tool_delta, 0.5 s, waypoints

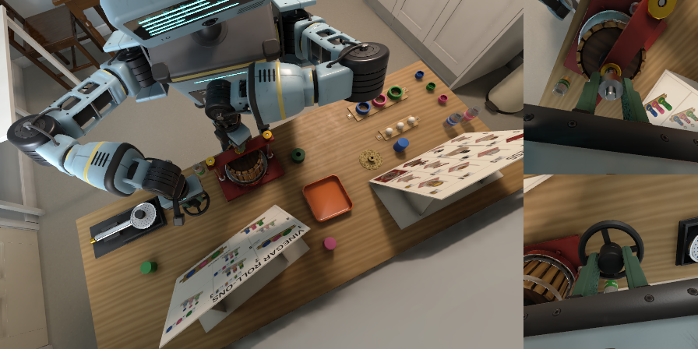R -272 702 181, 0 100 0, -90 0 -43, 31. L -131 644 343, 0 100 0, 71 0 -71, 29. Base. Camera 851, -8 93 35, 100 9 0

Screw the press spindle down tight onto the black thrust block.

R500500500500500500469 L500501500500499623472 B500500500
